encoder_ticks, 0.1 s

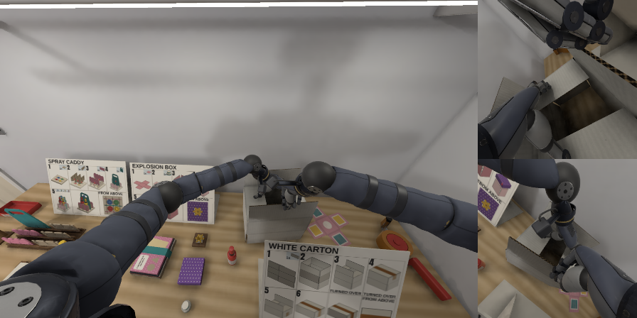R joints 81 32 -87 112 60 -79 62, 489 -50 1091, -18 -7 -98, 93 32 -20, 0, tips 14 50 121, 22 47 124, 6 51 125, -13 51 121, -28 53 110. L joints 61 17 -69 67 77 -55 -29, 606 -7 982, 0 0 -100, -36 93 -1, 96, tips 14 36 106, 22 -130 107, 4 -131 108, -12 -131 105, -31 -125 83. Torso joints 843. Base. Camera 130 23 1566, 75 21 -63, 27 -96 0
2966,2415,1061,3317,2726,1151,2751,0,14,50,121,22,47,124,6,51,125,-13,51,121,-28,53,110,2737,2242,1261,2812,2927,1421,1714,96,14,36,106,22,-130,107,4,-131,108,-12,-131,105,-31,-125,83,843,0,0,2048

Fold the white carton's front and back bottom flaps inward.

2959,2402,1059,3283,2728,1162,2733,0,20,76,105,19,31,115,5,41,120,-13,52,121,-28,53,110,2736,2240,1261,2803,2929,1421,1710,96,16,36,107,21,-130,107,4,-126,111,-12,-131,105,-31,-125,83,842,0,0,2048
